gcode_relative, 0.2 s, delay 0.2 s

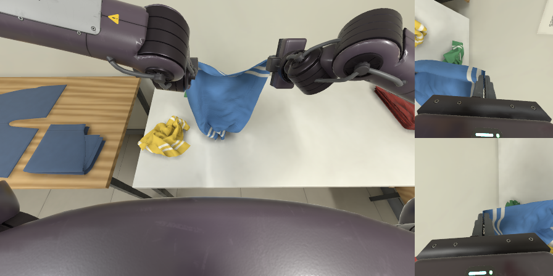R 565 -200 1231, 88 1 -47, -47 0 -88, 2. L 563 68 1230, 88 0 -47, 47 0 88, 2. Base. Head 0 60. Camera 123 -1 1524, 50 0 -87, 0 -100 0

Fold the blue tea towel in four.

T1 G91 G1 X0.8 Y0.5 Z19.2 A0.0 B0.0 C0.0 S0.0
T2 G91 G1 X-0.2 Y0.0 Z19.9 A0.0 B0.0 C0.0 S0.0
